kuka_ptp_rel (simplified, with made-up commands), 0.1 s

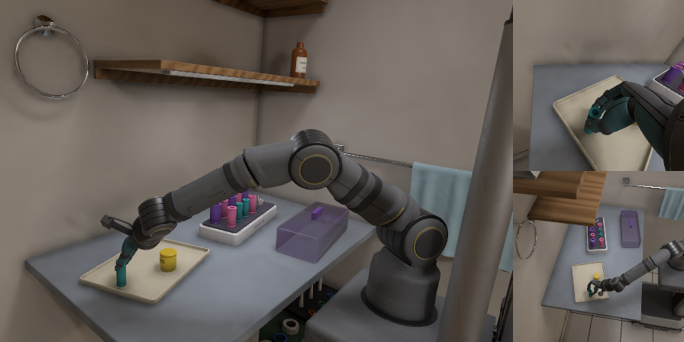R joints -51 50 -17 74 -42 37 131, 590 314 62, 37 34 -87, 68 -74 0, 20, tips 13 23 105, 18 55 105, 3 56 105. Torso joints 532. Base. Camera -79 692 466, 60 -77 -23, -78 -62 6

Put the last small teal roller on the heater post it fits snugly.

GRIP(13.5)
SET_thumb({thumb_x 0.1, thumb_y -1.5, thumb_z 0.0})
SET_middle({middle_x 0.0, middle_y -1.8, middle_z 0.0})
